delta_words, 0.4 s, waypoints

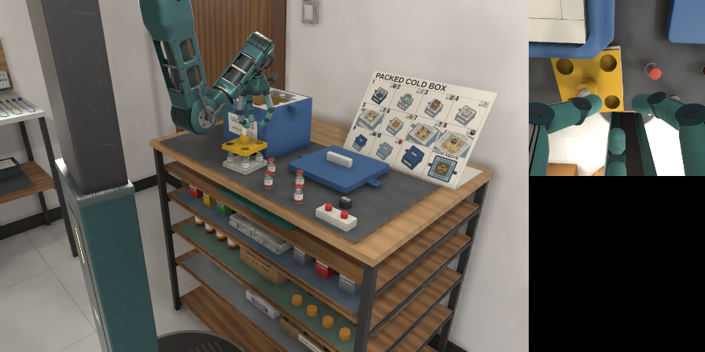R -35 406 1215, -1 100 3, 26 3 -97, 36, tips 0 -26 152, 23 13 152, -23 13 152. Base. Camera 1438, 0 44 90, 100 0 0

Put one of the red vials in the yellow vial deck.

R right 44 down 54 near 37 tipnear 1 cw 6 open 1t500500500i500500500m500500500 B500500500
